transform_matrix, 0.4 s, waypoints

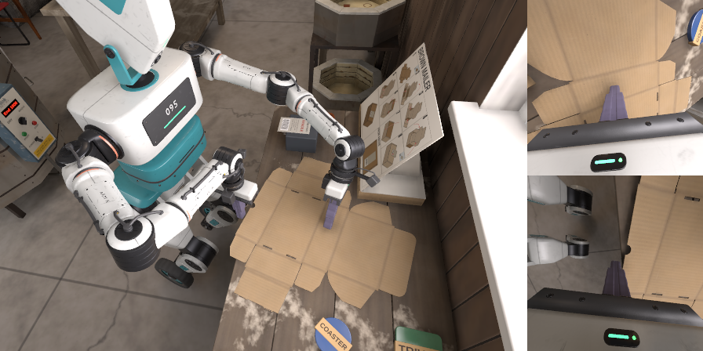R 357 -66 775, 0 0 -100, 100 2 0, 0. L 619 13 776, 0 -38 -93, 1 -93 38, 0. Base. Camera 716 -472 1634, -33 52 -79, 89 45 -7
right matrix: -0.020 1.000 0.002 0.357 1.000 0.020 0.002 -0.066 0.002 0.002 -1.000 0.775; gripper: 0.000
left matrix: 1.000 0.007 0.002 0.619 0.007 -0.925 -0.379 0.013 -0.001 0.379 -0.925 0.776; gripper: 0.000
base: 0.000 0.000 0.000

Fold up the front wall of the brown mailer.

right matrix: -0.026 1.000 0.002 0.372 1.000 0.026 0.003 -0.067 0.002 0.003 -1.000 0.787
left matrix: 1.000 0.009 0.002 0.620 0.009 -0.927 -0.375 0.013 -0.001 0.375 -0.927 0.767
